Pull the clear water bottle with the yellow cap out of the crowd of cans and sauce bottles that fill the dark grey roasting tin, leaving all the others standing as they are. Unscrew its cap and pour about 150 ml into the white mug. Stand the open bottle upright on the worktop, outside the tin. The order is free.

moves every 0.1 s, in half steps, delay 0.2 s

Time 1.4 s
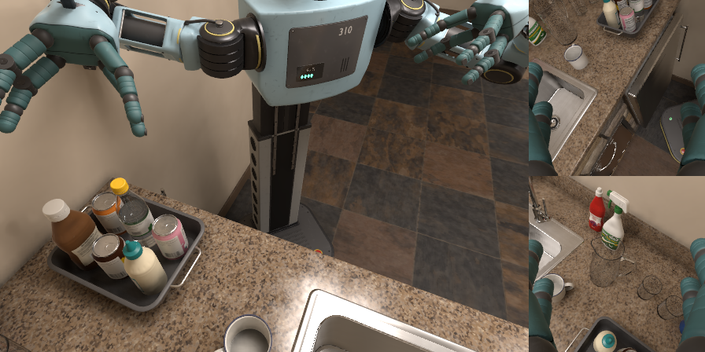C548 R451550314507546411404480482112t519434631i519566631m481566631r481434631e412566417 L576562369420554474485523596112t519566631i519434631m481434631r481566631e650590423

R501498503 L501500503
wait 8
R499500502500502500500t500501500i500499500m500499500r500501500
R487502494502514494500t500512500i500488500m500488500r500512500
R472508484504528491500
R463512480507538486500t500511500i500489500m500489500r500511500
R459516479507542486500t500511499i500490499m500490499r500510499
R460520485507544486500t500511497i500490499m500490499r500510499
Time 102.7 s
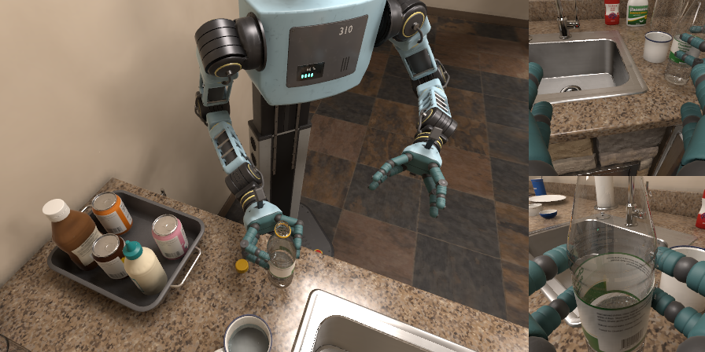C548 R511641318539503408408502461049t520465619i519531616m481531616r481466621e464635440 L577626348446517417416500555112t519566631i519434631m481434631r481566631e632628464

hold
hold
hold
R499500502
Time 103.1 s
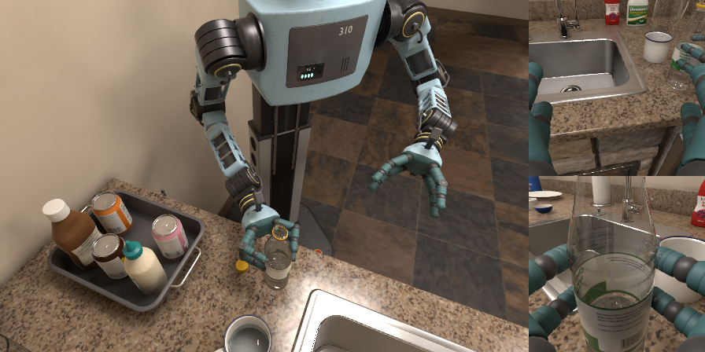C548 R510645319538502407407500462049t520465619i519531616m481531616r481466621e460634440 L577626348446517417416500555112t519566631i519434631m481434631r481566631e632628465

R499504502
R499508502
R499512502
R499512502
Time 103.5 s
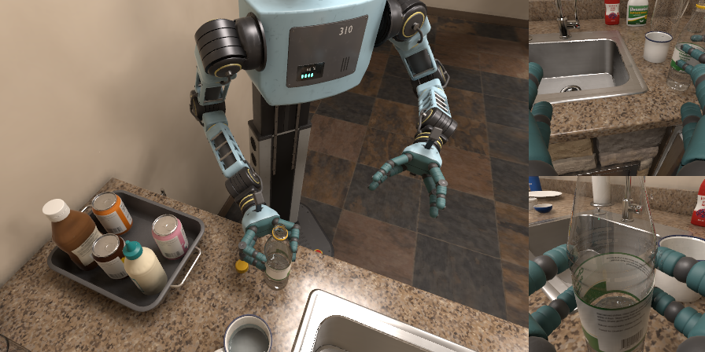C548 R510646319538502407407500462049t520465619i519531616m481531616r481466621e460634440 L577626348446517417416500555112t519566631i519434631m481434631r481566631e632628465

R499500502500500500500
hold
hold
R500500500
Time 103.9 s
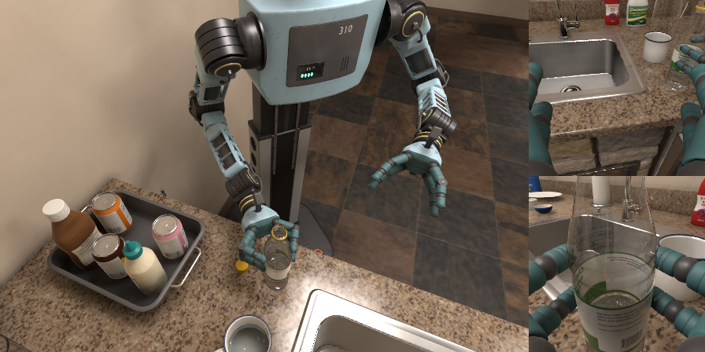C548 R510646319538502407407500462049t520465619i519531616m481531616r481466621e460634439 L577626348446517417416500555112t519566631i519434631m481434631r481566631e632628465

hold
hold
hold
hold
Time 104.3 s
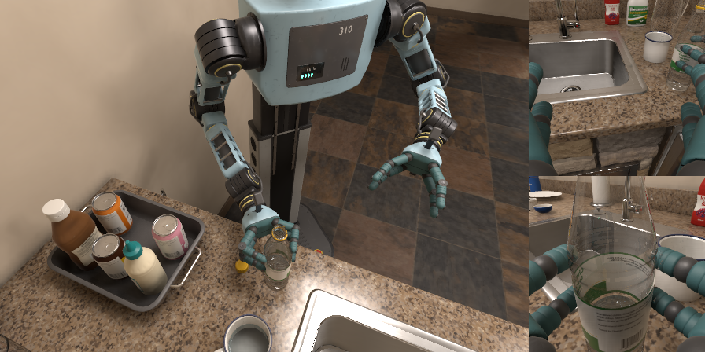C548 R510646319537502407407500463049t520465619i519531616m481531616r481466621e460634440 L577626348446517417416500555112t519566631i519434631m481434631r481566631e632628465

hold
hold
hold
hold
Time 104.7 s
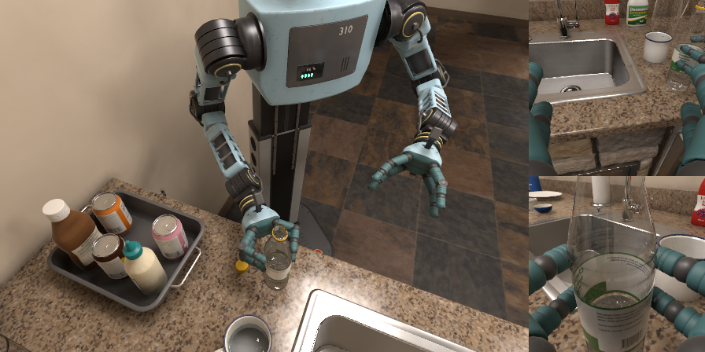C548 R510646319538502407407500462049t520465619i519531616m481531616r481466621e460634440 L577626348446517417416500555112t519566631i519434631m481434631r481566631e632628465

hold
hold
hold
hold
